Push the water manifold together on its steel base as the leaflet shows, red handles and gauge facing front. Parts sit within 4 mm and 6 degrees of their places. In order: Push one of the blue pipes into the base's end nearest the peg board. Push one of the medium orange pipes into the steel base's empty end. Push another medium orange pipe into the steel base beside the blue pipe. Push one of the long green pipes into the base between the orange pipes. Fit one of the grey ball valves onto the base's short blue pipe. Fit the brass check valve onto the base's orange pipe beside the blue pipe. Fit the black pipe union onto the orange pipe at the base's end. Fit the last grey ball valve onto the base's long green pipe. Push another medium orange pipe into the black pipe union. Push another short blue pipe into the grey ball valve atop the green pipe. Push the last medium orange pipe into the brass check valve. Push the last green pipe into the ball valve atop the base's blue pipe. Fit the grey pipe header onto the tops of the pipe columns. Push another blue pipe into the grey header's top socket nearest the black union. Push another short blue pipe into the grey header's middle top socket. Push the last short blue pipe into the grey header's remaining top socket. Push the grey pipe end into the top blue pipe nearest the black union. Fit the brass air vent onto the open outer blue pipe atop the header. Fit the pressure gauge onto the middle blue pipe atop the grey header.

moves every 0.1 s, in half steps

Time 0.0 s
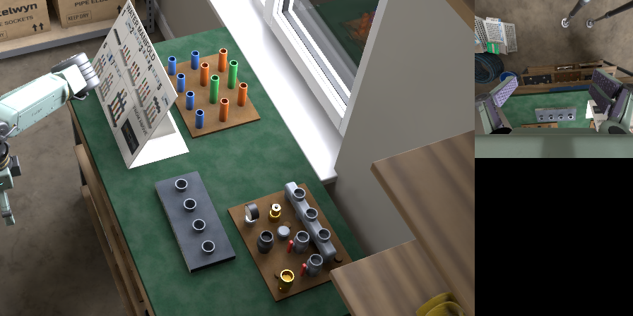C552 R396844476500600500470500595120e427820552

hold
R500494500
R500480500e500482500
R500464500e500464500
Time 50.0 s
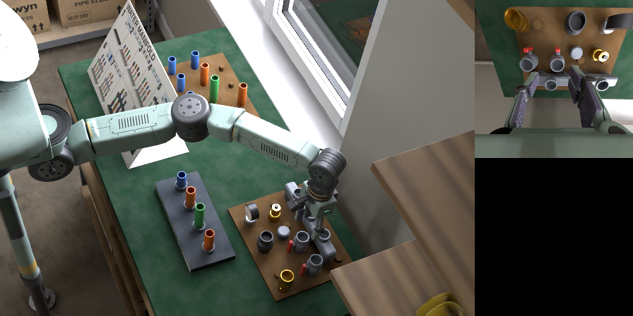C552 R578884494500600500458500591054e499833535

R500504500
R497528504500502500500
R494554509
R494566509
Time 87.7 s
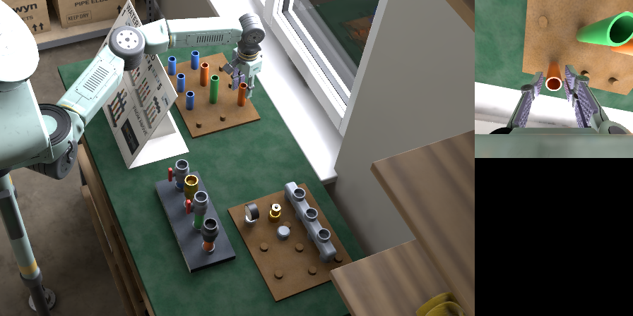C552 R538901626500600500439500579035e453835595

R500500500500500500461
hold
hold
hold
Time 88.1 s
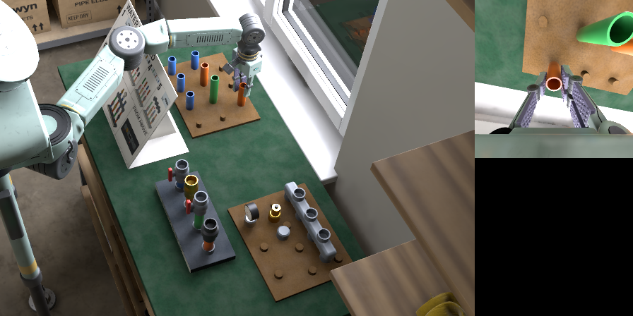C552 R538901626500600500439500579024e453836595

hold
hold
hold
R500474500
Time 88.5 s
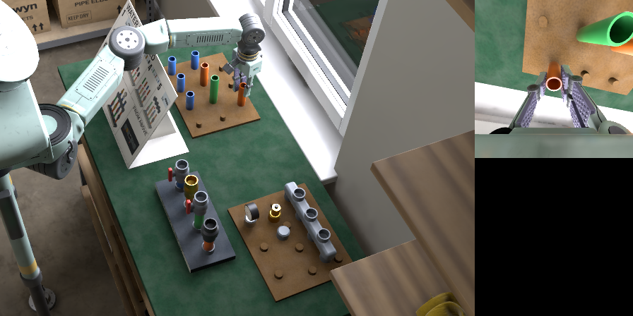C552 R538901626500600500439500579024e453836595

R501450496
R497448475
R494460452500502500500
R491464425
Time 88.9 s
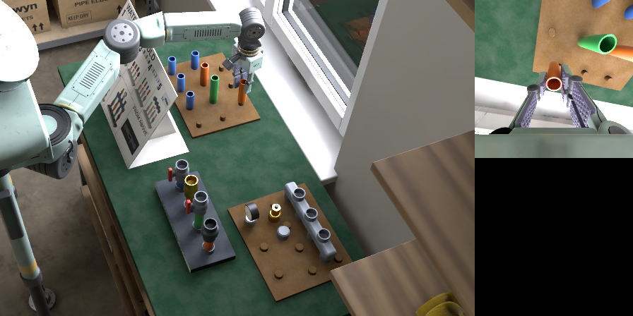C552 R537890619501600501440500580024e450830595

R489466404498504500500e469456502
R487470395498504502500
R487472393498504502500
R486472391498504502500e484482501
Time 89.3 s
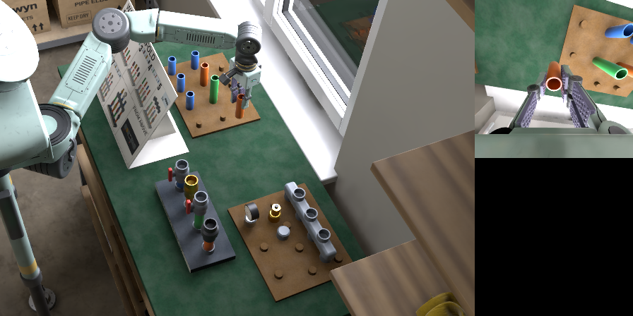C552 R534883596501600501442500582024e444820595

R487472393498504502500e491496502
R489472396498506500500e498492498
R488472391498510500500e507500497
R487470393500510502500e513506497
